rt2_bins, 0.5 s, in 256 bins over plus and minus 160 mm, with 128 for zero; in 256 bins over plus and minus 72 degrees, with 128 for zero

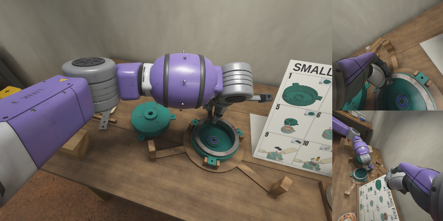R 461 -330 453, 1 1 -100, 61 79 1, 0, tips 33 78 94, 28 106 124, 6 40 64, -10 38 58. L 539 -31 62, -15 -3 -99, -95 -26 15, 5, tips 15 -35 124, 24 -54 125, 6 -56 125, -10 -43 56. Base. Head 17 49. Camera 169 23 488, 63 19 -75, 29 -96 0

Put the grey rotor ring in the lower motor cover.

0 128 128 128 128 128 128 255 128 128 128 128 128 128 128 128 128 128 128 128 129 128 124 127 131 128 255 128 128 128 128 128 128 128 128 128 128 128 128 128 128 128 128 128
